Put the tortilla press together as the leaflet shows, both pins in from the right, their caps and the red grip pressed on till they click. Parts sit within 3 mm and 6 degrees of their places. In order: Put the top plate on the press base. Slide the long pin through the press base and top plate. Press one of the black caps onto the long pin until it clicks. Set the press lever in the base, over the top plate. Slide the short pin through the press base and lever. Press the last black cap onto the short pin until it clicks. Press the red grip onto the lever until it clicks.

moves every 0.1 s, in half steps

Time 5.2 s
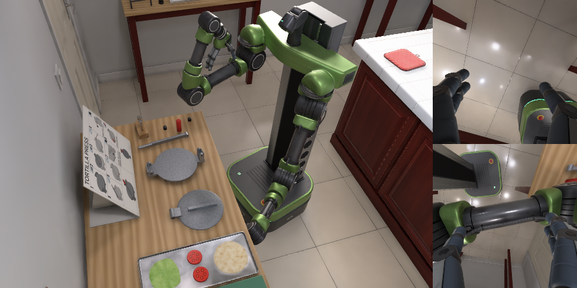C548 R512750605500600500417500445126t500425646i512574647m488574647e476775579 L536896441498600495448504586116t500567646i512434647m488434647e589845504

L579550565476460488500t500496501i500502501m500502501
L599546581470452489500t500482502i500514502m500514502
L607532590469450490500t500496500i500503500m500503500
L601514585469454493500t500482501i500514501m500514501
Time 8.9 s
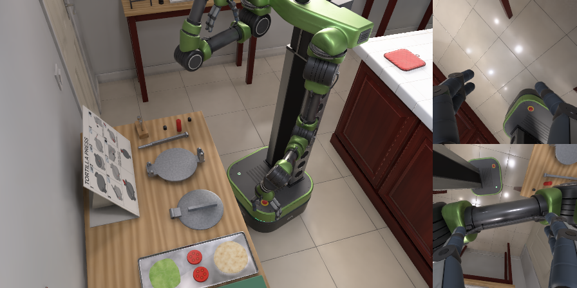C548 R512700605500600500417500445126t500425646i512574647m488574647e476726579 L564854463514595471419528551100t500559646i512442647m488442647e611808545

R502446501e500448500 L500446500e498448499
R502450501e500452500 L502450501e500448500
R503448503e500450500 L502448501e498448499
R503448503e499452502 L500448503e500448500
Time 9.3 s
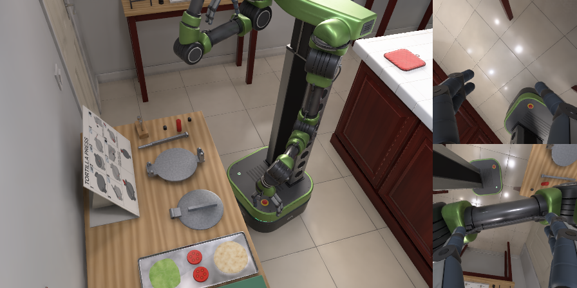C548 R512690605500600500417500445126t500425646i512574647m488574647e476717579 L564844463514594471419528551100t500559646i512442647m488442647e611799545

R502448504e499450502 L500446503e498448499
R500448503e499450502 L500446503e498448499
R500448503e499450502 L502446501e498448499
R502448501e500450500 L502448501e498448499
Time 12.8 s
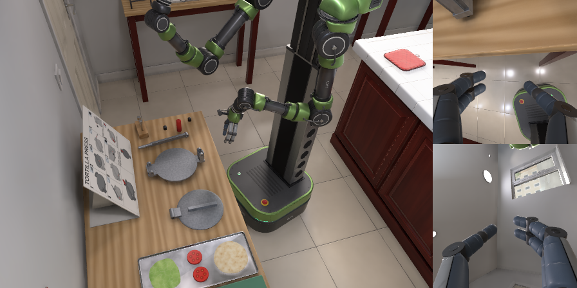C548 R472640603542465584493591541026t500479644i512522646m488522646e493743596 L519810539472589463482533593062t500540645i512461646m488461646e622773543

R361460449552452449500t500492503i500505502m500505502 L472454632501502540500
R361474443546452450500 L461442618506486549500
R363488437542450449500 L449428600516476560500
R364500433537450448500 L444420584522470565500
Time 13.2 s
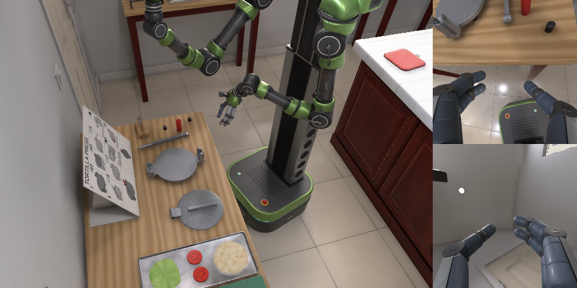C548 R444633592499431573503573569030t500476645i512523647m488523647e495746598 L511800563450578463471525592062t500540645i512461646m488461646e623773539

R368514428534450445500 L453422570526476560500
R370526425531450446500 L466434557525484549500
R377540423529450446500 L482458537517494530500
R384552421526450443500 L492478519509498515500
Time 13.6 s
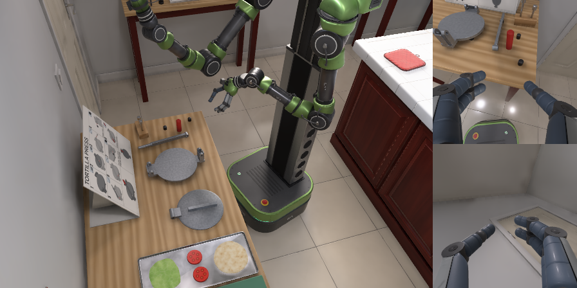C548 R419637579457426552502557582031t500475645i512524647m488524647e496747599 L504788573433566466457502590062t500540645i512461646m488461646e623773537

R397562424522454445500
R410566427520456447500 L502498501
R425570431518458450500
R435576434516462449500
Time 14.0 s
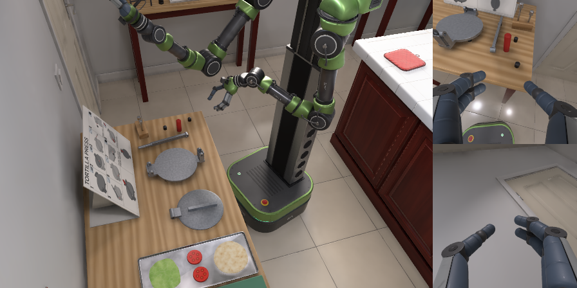C548 R401649565425440528496547588031t500475645i512524647m488524647e496748600 L503787574431565467456500590062t500540645i512461646m488461646e623773537

R442586435513464446500
R448600434514464442500
R455616432513462436500
R468628432514460432500
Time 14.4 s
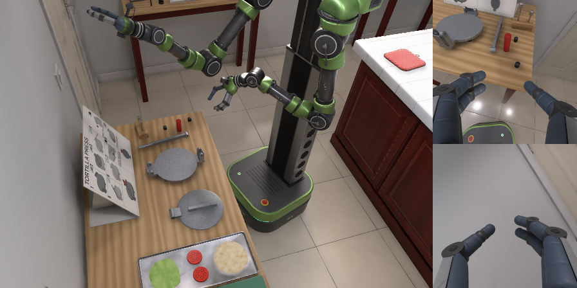C548 R391667553406467506491542590031t500475645i512524647m488524647e496749601 L504787574431564467456500590062t500540645i512461646m488461646e623773537

R481636435514462429500
R496640442515466427500
R509644451517468426500
R526646462517472426500
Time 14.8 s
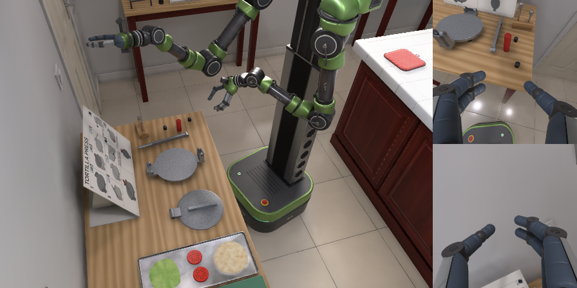C548 R388689543401504486489539592031t500475645i512524647m488524647e497750602 L504787574431565467456500590062t500540645i512461646m488461646e623773537

R540646470516474423500
R555642480518478424500
R567638490519480423500
R581632502522482422500
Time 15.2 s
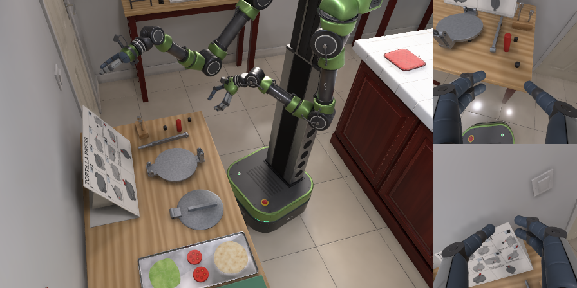C548 R396718537419552474492533594031t500475645i512524647m488524647e497750603 L504787574431565467456500590062t500540645i512461646m488461646e623773537

R590626514525486422500
R601616525526488423500
R608606539531490424500
R616592551532492426500
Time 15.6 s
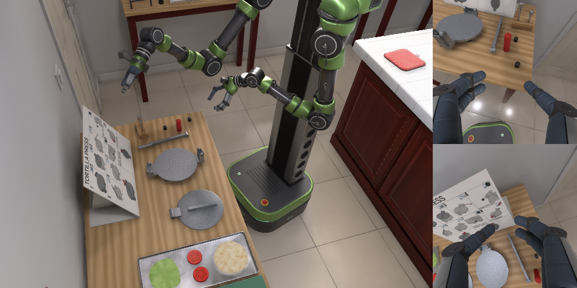C548 R413740541452585480497521598031t500475645i512524647m488524647e497751604 L504787574431565467456500590062t500540645i512461646m488461646e623773537

R614576560535496428500
R602556558532498438500
R580538550526498452500
R549520532516498471500
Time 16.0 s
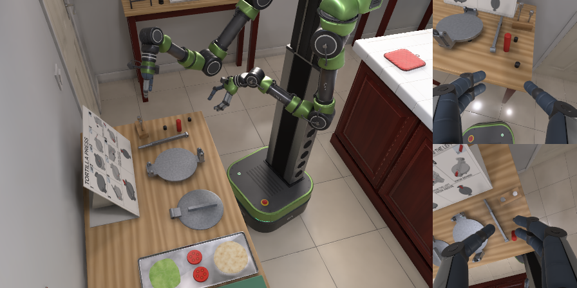C548 R432752551487599496499504600031t500475645i512524647m488524647e497751605 L504787574431565467456500590062t500540645i512461646m488461646e623773537

R523508516509500486500
hold
hold
hold
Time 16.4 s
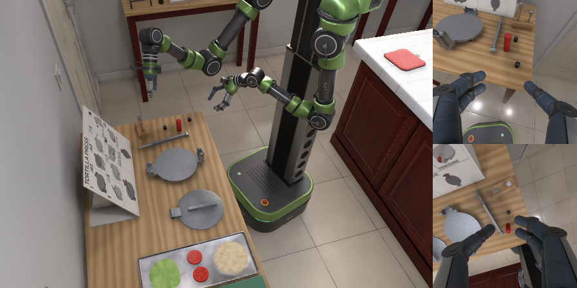C548 R434753553493600500499500600031t500475645i512524647m488524647e497751605 L503787574431565467456500590062t500540645i512461646m488461646e623773537

hold
hold
R503496500
R504496501 L504498501
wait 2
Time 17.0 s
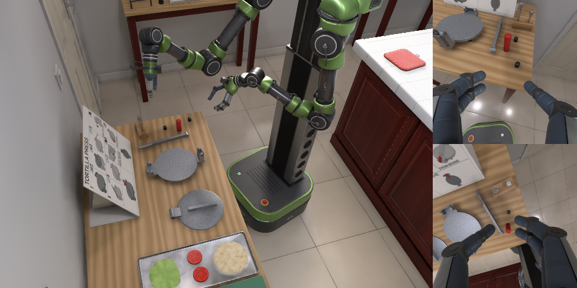C548 R435753553493600500499500600031t500475645i512524647m488524647e497751604 L504787574431565467456500590062t500540645i512461646m488461646e623773537

hold
hold
B502503499
B507510497
B513519495
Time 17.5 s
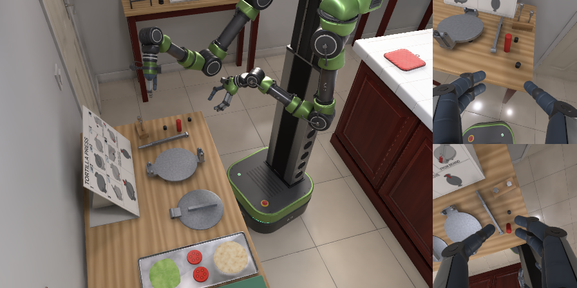C548 R434752552493600500500500600031t500475645i512524647m488524647e497751603 L504787573431564467457500590062t500540645i512461646m488461646e623773535

B520529492
B526538489
B532545487
B536550486
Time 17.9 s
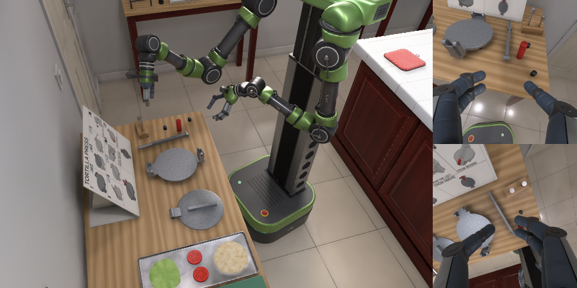C548 R433753539493600500502500600031t500475645i512524647m488524647e496751588 L503787557430564469459500591062t500540645i512461646m488461646e621773517

B538554485
B539556484
B539556484
B538554485
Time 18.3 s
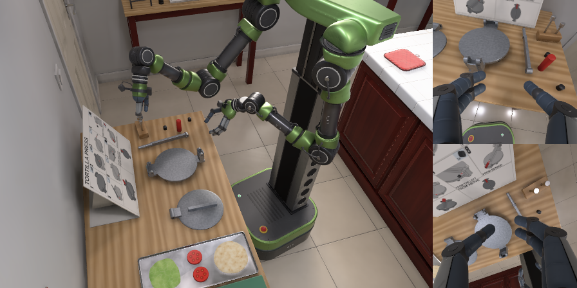C548 R428753515493600501508500600031t500475645i512524647m488524647e495751565 L499787530429565473464500593062t500540645i512461646m488461646e616773488

B536551486
B532545487
B527539488
B521531491
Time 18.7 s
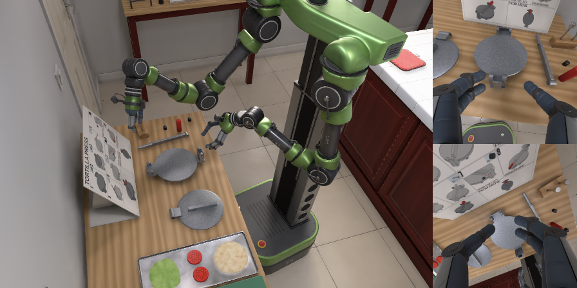C548 R425753498493600501511499599031t500475645i512524647m488524647e493751545 L496787511428565476468500595062t500540645i512461646m488461646e611773463

B515522494
B508511497
hold
hold
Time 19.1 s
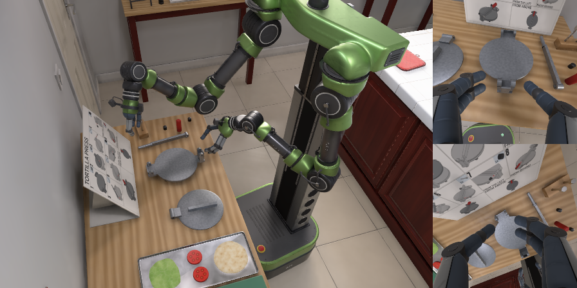C548 R424753495493600501512500599031t500475645i512524647m488524647e492751539 L495787507427565476468500595062t500540645i512461646m488461646e609773456

hold
hold
hold
R501500494
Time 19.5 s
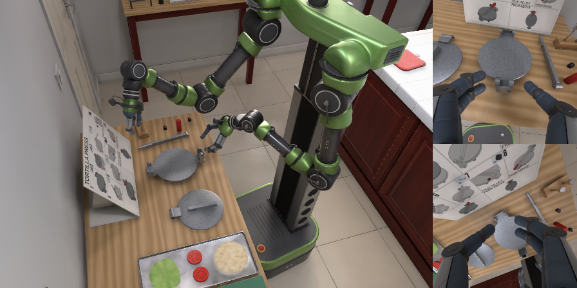C548 R424753496493600501512500599031t500475645i512524647m488524647e492751539 L495787508428565476468500595062t500540645i512461646m488461646e609773456

hold
hold
hold
L501518503
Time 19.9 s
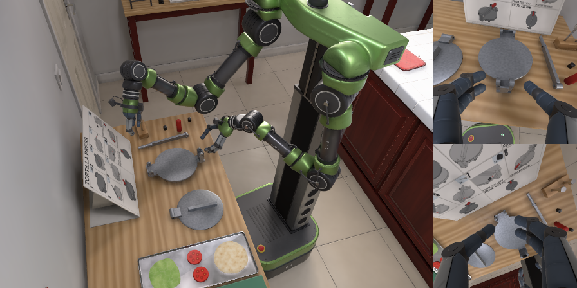C548 R424753495493600501512500599031t500475645i512524647m488524647e492751539 L495787508427564476468500595062t500540645i512461646m488461646e609773456

L497538501
L494558501
L493564500
L487558499
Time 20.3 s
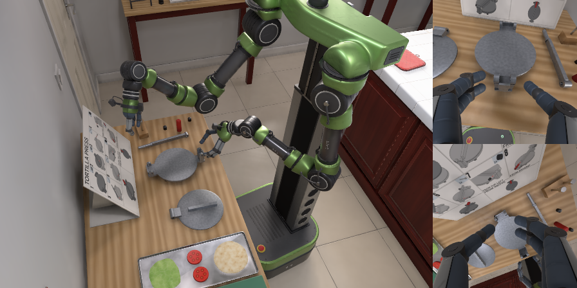C548 R424753495493600501512500599031t500475645i512524647m488524647e492751539 L494797508428565476468500595062t500540645i512461646m488461646e609773456

L483550497t500496500i500504500m500504500
L480538495t500495500i500505500m500505500
L481530493t500495500
L487516494t500495500i500505500m500505500
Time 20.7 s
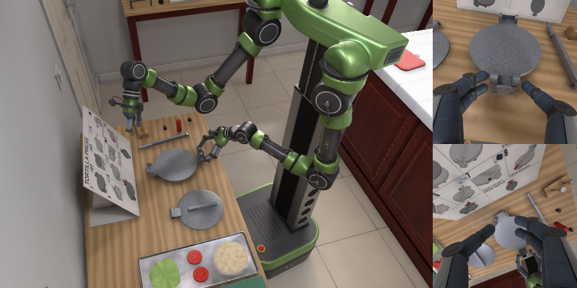C548 R424753495493600501512500599031t500475645i512524647m488524647e492751539 L490804507428565476468500595053t500536645i512465646m488465646e609773457

L495508497t500495500i500505500m500505500
Lt500495500i500505500m500505500
Lt500495500i500505500m500505500
Lt500496500i500505500m500505500
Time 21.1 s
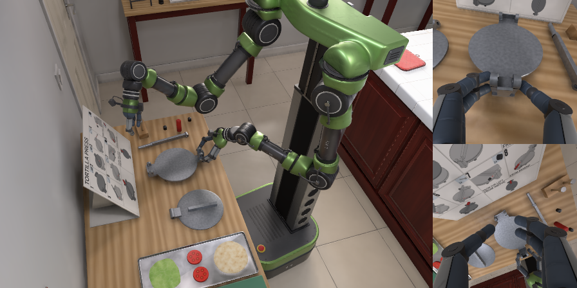C548 R424753495493600501512500599031t500475645i512524647m488524647e492751539 L490804507427564476468500595043t500530645i512470646m488470646e608773457

Lt500496500i500505500m500505500
Lt500496500i500499500m500499500
Lt500494499i500505499m500505499
Lt500481494i500516496m500516496
Lt500469486i500526491m500526491
Lt500466483i500529489m500529489
Lt500466483i500529489m500529489
L512498503
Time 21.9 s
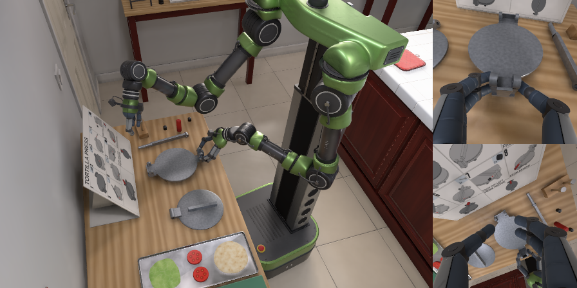C548 R424753495493600501512500599031t500475645i512524647m488524647e492751539 L490804507428565476468500595035t500525644i512473646m488473646e608773457

L520498505
L529498506
L535498508500500500500
hold
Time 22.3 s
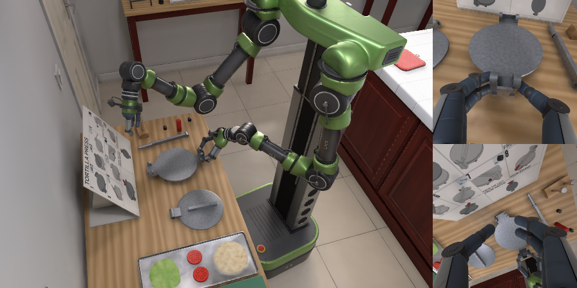C548 R423753495493600501512500599031t500475645i512524647m488524647e492751539 L490804507427564475468500595035t500525644i512473646m488473646e609773456

L531498507
hold
hold
hold
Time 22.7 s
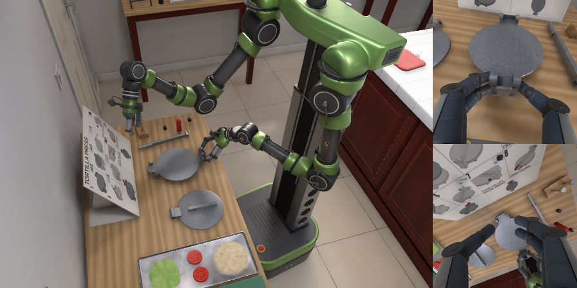C548 R424753495493600501512500599031t500475645i512524647m488524647e492751539 L492804507427564475468500595035t500525644i512473646m488473646e610773456

L518496504t500474489i500522493m500522493
Lt500491497i500508498m500508498
Lt500501500i500499500m500499500
R507498497 Lt500502500i500498500m500498500
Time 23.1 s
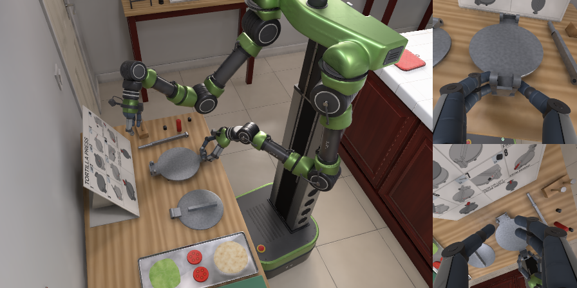C548 R424753495493600501512500599031t500475645i512524647m488524647e492751539 L493804508427564475468500595038t500527645i512472647m488472647e610773455

R520508487500498500500 Lt500502500i500497500m500497500
R538520469500494500500 L506494501t500503500i500496500m500496500
R562534449500490500500 L510476504t500508500i500493500m500494500
R581544435500486500500 L516454501t500497501i500505500m500505500
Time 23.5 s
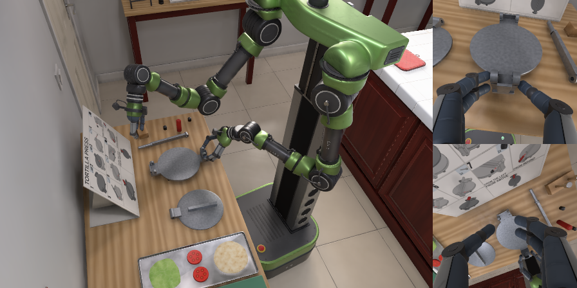C548 R429756491493600501509500600031t500475645i512524647m488524647e496753538 L494803508427564475468500595047t500531645i512468647m488468647e610772455

R593550426500486500500 L525438478499498494500t500496501i500505500m500505500
R600552423500484500500 L533436447496494491500t500496501
R602554420500484500500 L533452410495490485500t500499500
R602554420500484500500 L531470383496486481500t500493498i500506499m500505499
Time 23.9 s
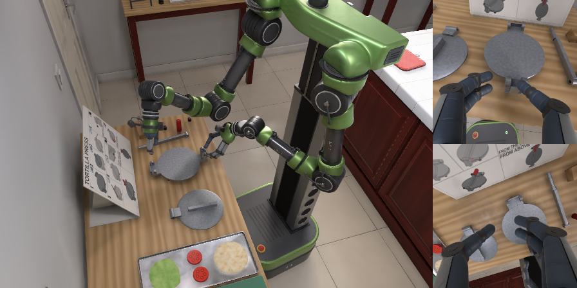C548 R445764478493600500500500600031t500475645i512524647m488524647e507759535 L499793501431567473466503594039t500529646i512472647m488472647e614772453

R600556419500484500500 L528484369497484479500t500492498i500506499m500506499
R599554420498484499500 L527488366498484480500t500495499i500504499m500504499
R598554422498484499500 L528492364500482481500t500485495i500512497m500512497
R600554423498484499500 L528492364502482482500t500503502i500499501m500499501
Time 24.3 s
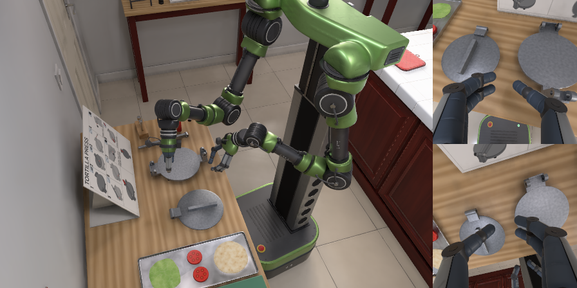C548 R460773466493600500492499600031t500475645i512524647m488524647e517763533 L503791481441574467459508591027t500522644i512478646m488477646e623770456

R600554423499486502500 L528492364503480483500t500506502
R600554423499484502500 L528490364504480486500
R597554424500484500500 L526490363505480489500
R589550428498486499500 L526492363505480492500i500499500
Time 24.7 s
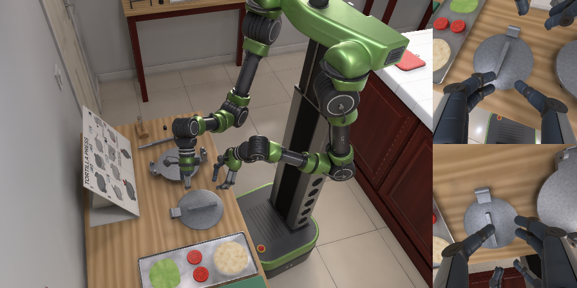C548 R478784451492600499482499598031t500475645i512524647m488524647e525765531 L509790454453580463449510586031t500525645i512477647m488477647e625770466

R574540442498488499500 L526492363508482495500
R554530458 L528492364508482498500
R533516478 L529490363506486501500
R515508491498498499500 L531490364505488503500
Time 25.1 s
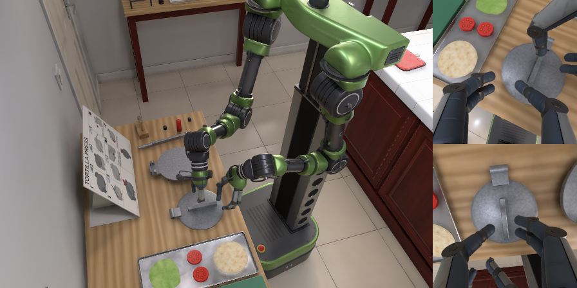C548 R488789442493600499476500597031t500475645i512524647m488524647e529765530 L513789434458583463442507581032t500525645i512476647m488476647e618771475

R506500499 L529490367506492506500
L528492376505494508500
L524494397503496507500
L519496425501498506500
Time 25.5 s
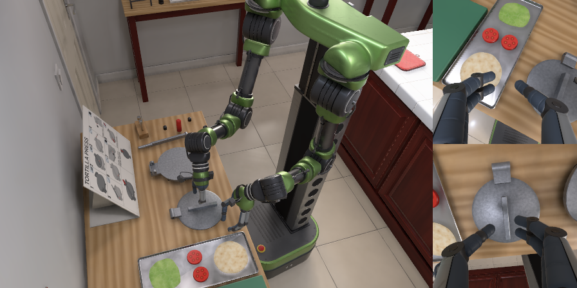C548 R489790442493600498476500597031t500475645i512524647m488524647e529765530 L517787409456583465438501579032t500525645i512476647m488476647e607773474

L511496455
hold
hold
hold
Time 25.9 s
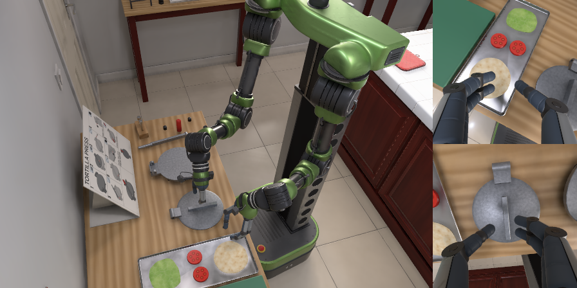C548 R490790441493600498476500597031t500475645i512524647m488524647e529765530 L519787403455582465438500579032t500525645i512476647m488476647e604773472

hold
hold
L500498504
R500498504
hold
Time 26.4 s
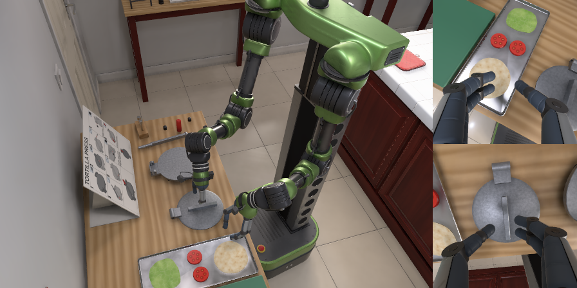C548 R489790442493600498476500597031t500475645i512524647m488524647e529765530 L519787403455582465438500578032t500525645i512476647m488476647e604773472

hold
hold
hold
R499520502
R494540501
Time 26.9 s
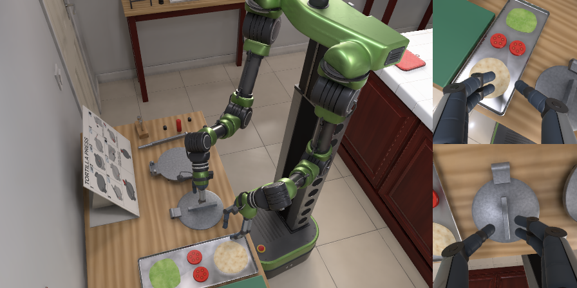C548 R489790442493600498476500597031t500475645i512524647m488524647e529766530 L519787403455582465438500578032t500525645i512476647m488476647e604773472

R493564500
R492574502502498501500
R494572501
R496562502
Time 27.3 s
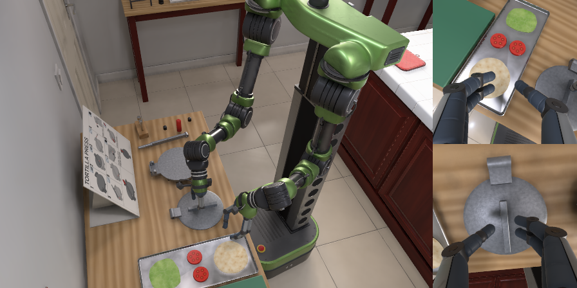C548 R488802442493600499475499597031t500475645i512524647m488524647e530766532 L519787404455582465438500578032t500525645i512476647m488476647e604773472

R499546502
R499530502
R501516503
hold
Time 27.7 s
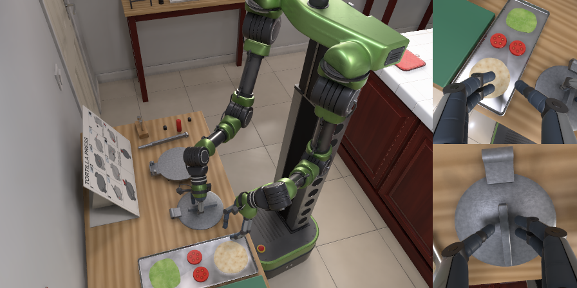C548 R487809441493600499475499597031t500475645i512524647m488524647e531767533 L519787403455582465438500578032t500525645i512476647m488476647e604773472

hold
hold
hold
R502502501
R502506501
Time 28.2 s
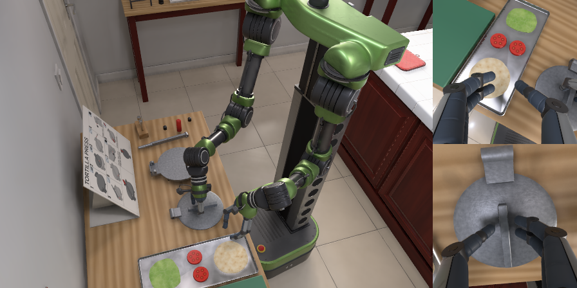C548 R487809442493600499475499597031t500475645i512524647m488524647e531767533 L519787404455582465438500578032t500525645i512476647m488476647e604773472

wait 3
R501506503m500499500 L501500503
R501510503
hold
hold
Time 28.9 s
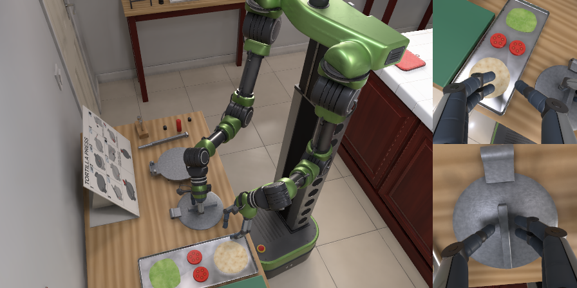C548 R488810441493600499475499597032t500475645i512524647m488524646e531767533 L519787404455582465438500578032t500525645i512476647m488476647e604773472

Rm500500501
Rt500501500
hold
Rt500504500i500496500m500497501
R505504503i500495500m500496501
R508500503t500504501i500495500
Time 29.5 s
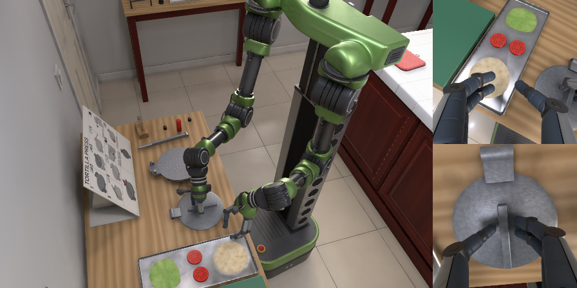C548 R487810441493600499475499597027t500478645i512521647m488523646e530767533 L519787404455582465438500578032t500525645i512476647m488476647e604773472

Rt500504500i500495500m500496500
Rt500505500i500495500m500495500
Rt500505500i500495500m500495500
Rt500505500i500495500m500495500
